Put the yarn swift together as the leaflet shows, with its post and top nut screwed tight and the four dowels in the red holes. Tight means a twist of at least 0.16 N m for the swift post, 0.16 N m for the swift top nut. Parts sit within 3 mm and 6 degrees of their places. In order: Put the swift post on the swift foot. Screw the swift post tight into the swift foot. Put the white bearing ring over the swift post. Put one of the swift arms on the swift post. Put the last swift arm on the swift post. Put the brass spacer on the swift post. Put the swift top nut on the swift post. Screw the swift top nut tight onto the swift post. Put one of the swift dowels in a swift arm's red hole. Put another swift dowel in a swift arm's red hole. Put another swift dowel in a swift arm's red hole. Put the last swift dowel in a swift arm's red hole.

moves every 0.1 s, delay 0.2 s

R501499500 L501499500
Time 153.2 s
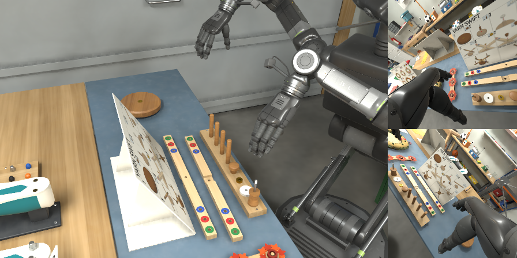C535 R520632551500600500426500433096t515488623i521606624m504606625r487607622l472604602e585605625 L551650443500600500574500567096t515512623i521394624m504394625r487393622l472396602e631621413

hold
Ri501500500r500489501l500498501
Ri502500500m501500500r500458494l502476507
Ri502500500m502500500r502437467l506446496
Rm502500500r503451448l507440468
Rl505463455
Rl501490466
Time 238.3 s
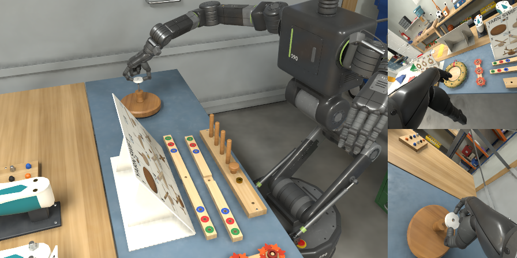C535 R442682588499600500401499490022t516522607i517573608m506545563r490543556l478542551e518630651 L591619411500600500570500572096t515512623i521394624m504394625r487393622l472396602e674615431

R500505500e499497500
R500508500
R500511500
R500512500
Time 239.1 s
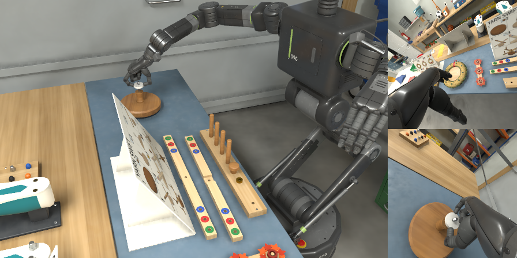C535 R442689588500600500401500490022t516522607i517573607m506545563r490543556l478542551e518631651 L591619411500600500570500572096t515512623i521394624m504394625r487393622l472396602e673616430

R500511500
R500507500
hold
hold
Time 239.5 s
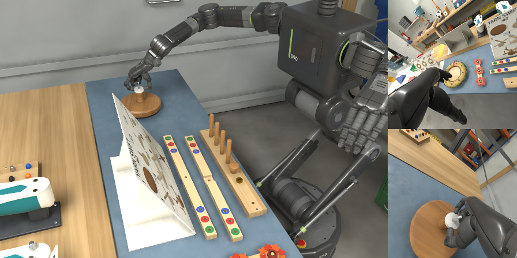C535 R442694588500600500401500490022t516522607i517573607m506545563r490543556l478542551e517633650 L591619411500600500570500572096t515512623i521394624m504394625r487393622l472396602e673616430

hold
Rt500504499i500495499
Rt500499500i500499500
Ri500501500
Rt500498500i500502500
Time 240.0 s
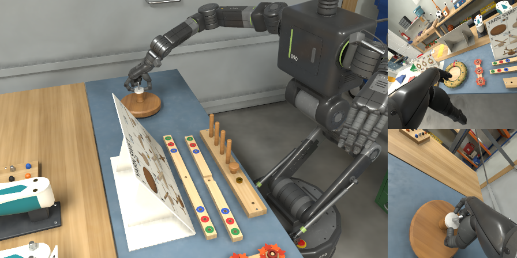C535 R442695588500600500401500490022t516522607i517573607m506545563r490543556l478542551e517633650 L591619411500600500570500572096t515512623i521394624m504394625r487393622l472396602e673616430

Rt499498500i500502500
Rt498497500i500503500
Rt500496501i500504500m500500502r500498504l500498503
Ri499503500m500499508l500499503
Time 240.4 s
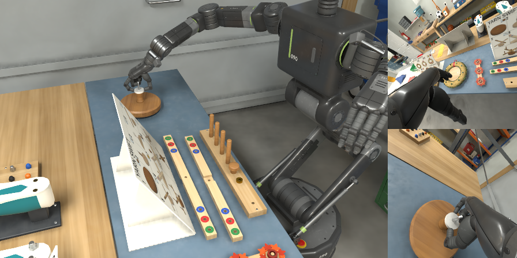C535 R442694588500600500401500490025t515519607i517575608m506545563r490543556l478542551e517633650 L591619411500600500570500572096t515512623i521394624m504394625r487393622l472396602e673616430

Rt501498500m500500508r500498507l501498506
Rm500500506l501500503
R500494500m500500507r500500504l500500503
R500483500m500501507r500500502l500500502
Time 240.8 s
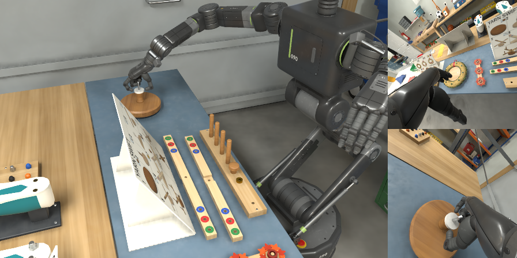C535 R442694588500600500401500490030t515516607i516578608m506544570r490541560l478540555e518633650 L591619411500600500570500572096t515512623i521394624m504394625r487393622l472396602e673616430

R500470500m500500506r500500502
R500460500m499500500r500500502
R500459499m500499497l500500501
R500465500
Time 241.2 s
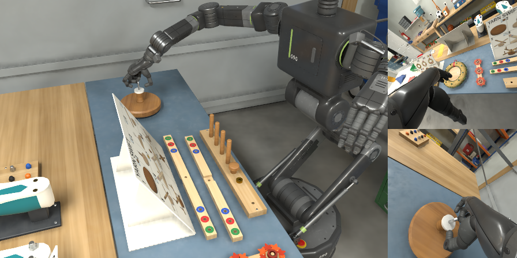C535 R441688588500600500401500490031t515515607i516578608m506544578r490540565l478540558e518631651 L591619411500600500570500572096t515512623i521394624m504394625r487393622l472396602e673616430

R501478500m500500498
R500490500m500500499l501499501
R500498500
hold
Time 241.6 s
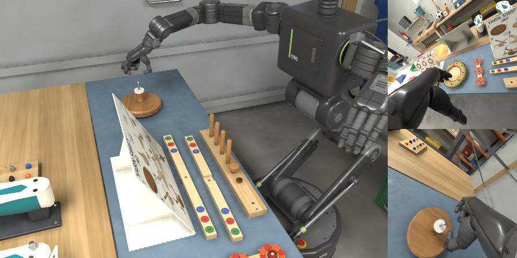C535 R442674588500600500401500490031t515515607i516578608m506544575r490540566l478540559e518628651 L591619410500600500570500572096t515512623i521394624m504394625r487393622l472396602e673616430

hold
Rt501500501i500501502
Rt502496508i500507510m499501511
Rt503487515i502517516m499512533
Rt498478514i504522512m499541546
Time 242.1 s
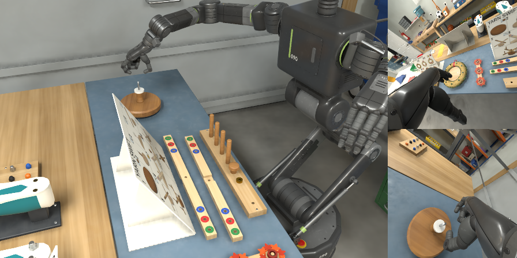C535 R442674588500600500401500490031t516515608i516580609m506543575r490540566l479539560e517628651 L591619411500600500570500572096t515512623i521394624m504394625r487393622l472396602e673616430

Rt499479507i507517505m501554537
Ri504506501m501547515
Rt499494500i504503500m501526502
Rt499497500
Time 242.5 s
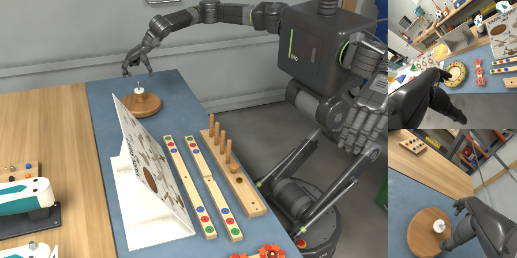C535 R442674588500600500401500490090t516492624i521605624m505589626r490540566l479539560e518628651 L591619411500600500570500572096t515512623i521394624m504394625r487393622l472396602e673616430

hold
hold
R507501489t500501501i500498501m500499500
R515503476500499500500t500504501i500495501m500498500
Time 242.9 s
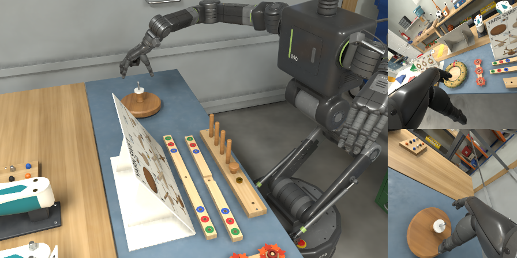C535 R442674588500600500401500490096t515488623i524606624m506606625r490540566l479539560e518628651 L591619411500600500570500572096t515512623i521394624m504394625r487393622l472396602e673616430

R524505462500498500500t500507502m500499500e492503488
R529507455500497500500t500511502i500496501m500497500r500500498l500500498e489504483
R531507451500497500500t500504500i500500499m500495500r500499500l500500499
R532508451500497500500t500502500i500502499r500500501l500500501
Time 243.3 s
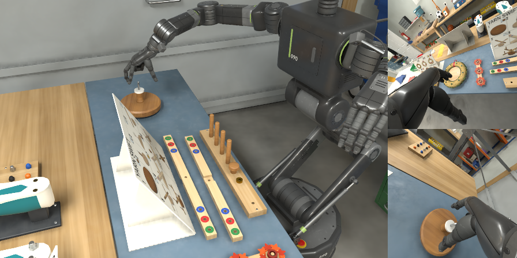C535 R449675577500600500401500488093t515493624i524598627m506604625r490540566l479539560e516629649 L591619411500600500570500572096t515512623i521394624m504394625r487393622l472396602e673615430

R532507451i500503498m500495500r500500501l500500501
R532508451500498500500i500501498m500495500
R531508451500497499500i500498498m500495500e486509464
R531507452500497499500t500501499i500496498m500495500e487508462
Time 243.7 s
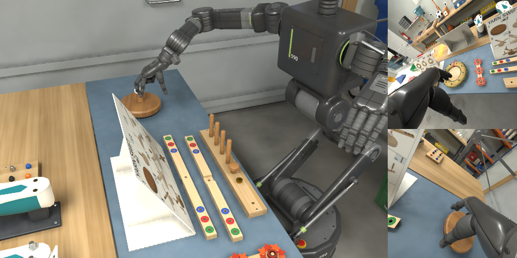C535 R462679556499600500401499485084t515498626i523595627m506598625r490540566l479539560e510633639 L591619410500600500570500572096t515512623i521394624m504394625r487393622l472396602e673615430

R531506451500497500500t500502499i500499499m500495500e489510460
R532507452500497500500t500505500i501496500m500495500e491511456
R531508452t500504500i500495500m500495500e493510455
R532508452500498500500t500507500i500495500m500495500e496510452
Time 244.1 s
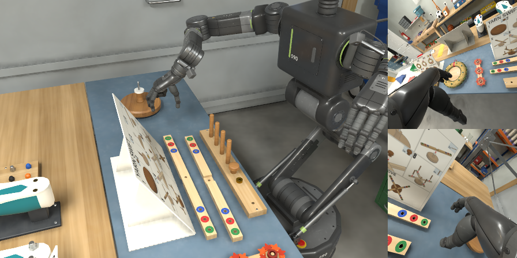C535 R475682536500600500402500480078t515499624i523592625m506591625r490540566l479539560e505637623 L591620410500600500570500572096t515512623i521394624m504394625r487393622l472396602e673615430

R532507452500497500500t500504500i500495500m500495500e499510451
R531507452499497500500t500505500i500495500m500495500e502509451
R531507452499497500500t500504500i500495500m500495500e505508450
R531507452500497500500t500506500i500495500m500495500e509507449
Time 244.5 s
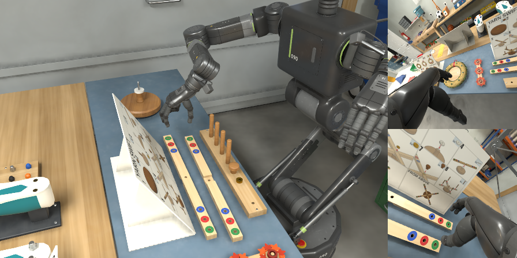C535 R488685515500600500403500477065t515505625i524586625m506585625r490540566l479539560e503641603 L591620410500600500570500572096t515512623i521394624m504394625r487393622l472396602e673615430

R531506453500498500500t500504500i500495500m500495500e512506449
R532507453499498500500t500506500i500495500m500495500e516506450
R531510454499497500500i500495500m500495500e519506453
R529514457t500504500i500496500e521507456
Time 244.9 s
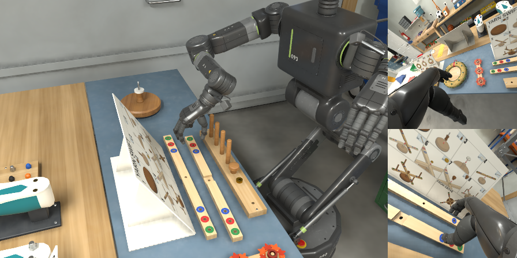C535 R501689495500600500403500474053t515511625i524579625m506579625r490540566l479539560e506644582 L591620410500600500570500572096t515512623i521394624m504394625r487393622l472396602e673615430

R520521471500498500500t500504500
R510523486t500504500
R502515497i500498500m500498500
Ri500499500m501500500
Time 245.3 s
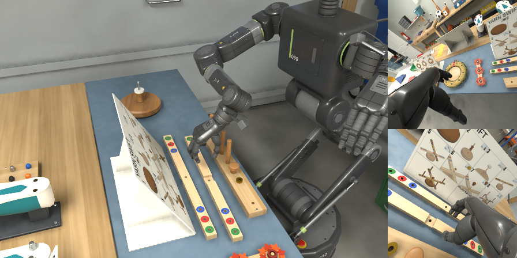C535 R511696479500600500404500471043t515517625i523575625m506575625r490540566l479539560e514647565 L591620410500600500570500572096t515512623i521394624m504394625r487393622l472396602e673615430

hold
Ri500501500
hold
hold
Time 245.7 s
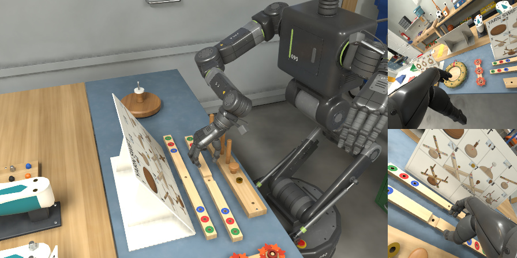C535 R511699479500600500404500471040t515518625i523573625m507574625r490540566l479539560e515649564 L591619410500600500570500572096t515512623i521394624m504394625r487393622l472396602e673615430

hold
R500499502
hold
R500499502
hold
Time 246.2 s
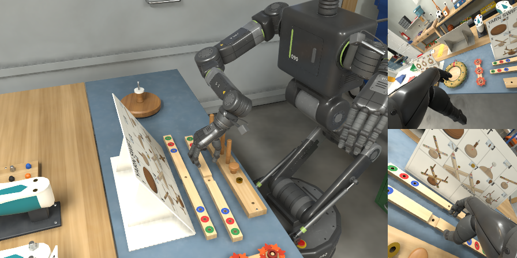C535 R511699479500600500404500471041t515519625i524574625m507575625r490540566l479539560e515649564 L591620410500600500570500572096t515512623i521394624m504394625r487393622l472396602e673615430

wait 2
R500511501
R500522501
R500524501
R500518501
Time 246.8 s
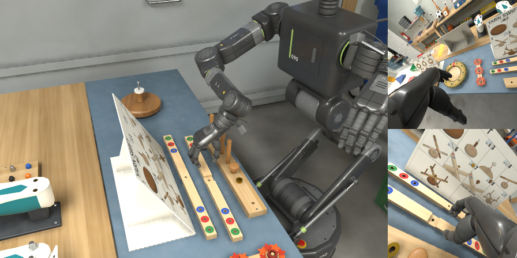C535 R511700479500600500404500471041t515519625i524574625m507575625r490540566l479539560e515650564 L591620410500600500570500572096t515512623i521394624m504394625r487393622l472396602e673615430

R500515501
R500513501e503503499
R500507501
hold
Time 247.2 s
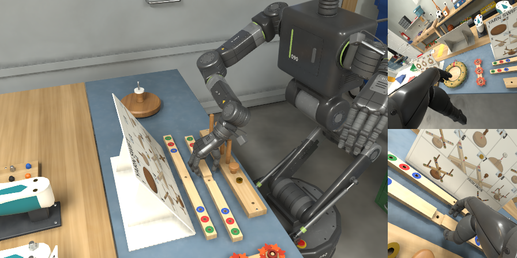C535 R511709479500600500404500471041t515519625i524574625m507575625r490540566l479539560e517654565 L591620410500600500570500572096t515512623i521394624m504394625r487393622l472396602e673615430

hold
Rt500506500i500495500m500495500
hold
Rt500505500i500495500m500495500
Rt500505500i500495500m500495500
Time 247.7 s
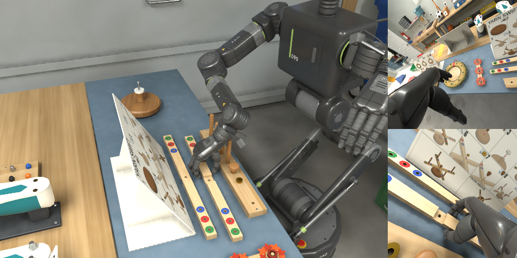C535 R511711479500600500404500471039t515520625i523573625m507574625r490540566l479539560e518654565 L591620410500600500570500572096t515512623i521394624m504394625r487393622l472396602e673615430

Rt499505500i500495500m500495500
Rt499500500i500495500m500495500
Rt500507498i500497499m499497499
Rt502519494i499492497m499493496r500500497l500500498
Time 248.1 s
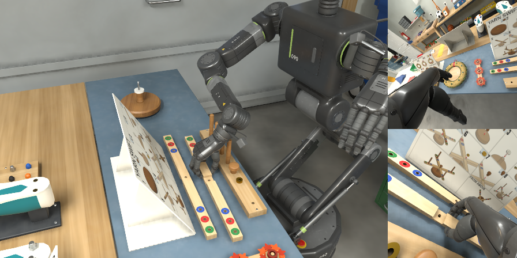C535 R511711479500600500404500471027t515525625i524567626m507567626r490540566l479539560e518654565 L591620410500600500570500572096t515512623i521394624m504394625r487393622l472396602e673615430

Rt503530490i498488496m499489495l501500497
Rt503531489i498486495m499487494r500500497
Ri498485495m499486494r500500497l501501497
Rr500500497
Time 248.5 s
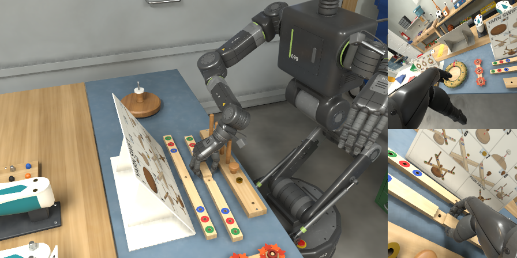C535 R511711479500600500404500471024t515527624i523566625m506567625r490540564l479539557e518654565 L591620410500600500570500572096t515512623i521394624m504394625r487393622l472396602e673615430

Rr500500497l500500498
Rr500500497l500500498
hold
R500498501r500501497l500501498
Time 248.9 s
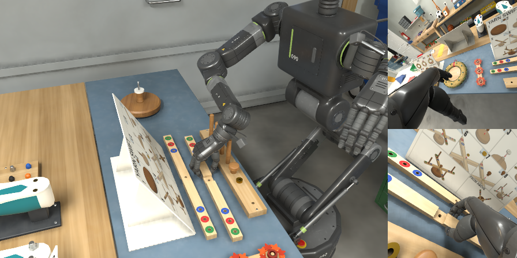C535 R511711479500600500404500471024t515527624i523566625m506566625r490540560l479540554e518654565 L591620410500600500570500572096t515512623i521394624m504394625r487393622l472396602e673615430

R500493501
R500486501
R500475501r499501499l500501499
R499465502
R495454508499499500500e486479506
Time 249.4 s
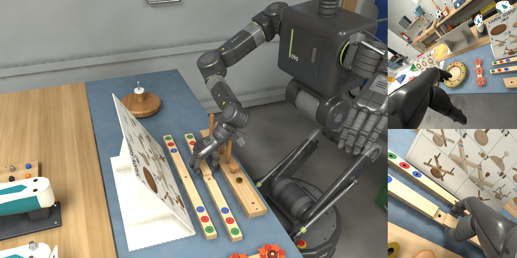C535 R511709479500600500404500471024t515527624i523566625m506566625r490541557l479541552e517654565 L591620410500600500570500572096t515512623i521394624m504394625r487393622l472396602e673615430

R489450517499498499500m500487495r500502499e481476516
R480456530500496499500e478479530
R473467540500494499500e478484543
R469478546499494499500e480488552
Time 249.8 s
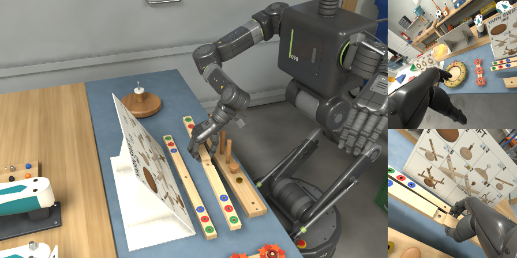C535 R509692482500600499405500469024t515527624i523566625m506566625r490542556l478542551e512646568 L591620410500600500570500572096t515512623i521394624m504394625r487393622l472396602e673615430

R468483548499494499500e485490555
R467485548499493499500e489491557
R467486548499493499500e493490558
R467486549499493499500e498489557
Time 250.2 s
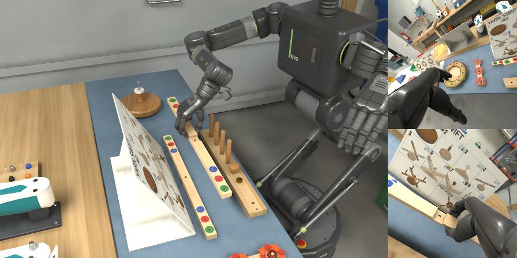C535 R497682500501600499408501461024t515527624i523566625m506566625r490543556l478542551e504641589 L591620410500600500570500572096t515512623i521394624m504394625r487393622l472396602e673615430

R467485549499493499500e502488555
R467485550499493499500e506489554
R467486549499494499500e508488550
R467486548499494500500e511487546
